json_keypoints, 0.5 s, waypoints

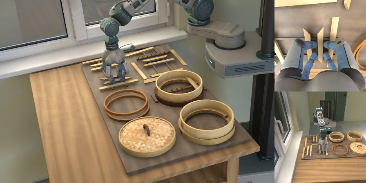R 625 51 45, -1 0 -100, 55 84 0, 37, tips 0 -28 157, 28 0 157, 0 28 157, -28 0 157. Base. Camera 622 1754 1045, -4 -84 -54, -99 11 -8
{"arm": {"points": [626.2, 51.1, 164.8, 609.6, 27.2, 44.9, 640.8, 74.8, 44.6], "thumb": [0.0, -27.8, 157.4], "index": [27.6, 0.0, 157.3], "middle": [0.0, 28.2, 157.3], "ring": [-27.9, 0.0, 157.2]}, "base": [0.0, 0.0, 0.000]}

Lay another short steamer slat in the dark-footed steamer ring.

{"arm": {"points": [626.1, 51.3, 160.1, 612.5, 31.3, 40.1, 638.6, 71.3, 40.0], "thumb": [0.0, -22.8, 157.4], "index": [22.5, 0.0, 157.3], "middle": [0.0, 23.2, 157.3], "ring": [-23.9, 0.0, 157.2]}}
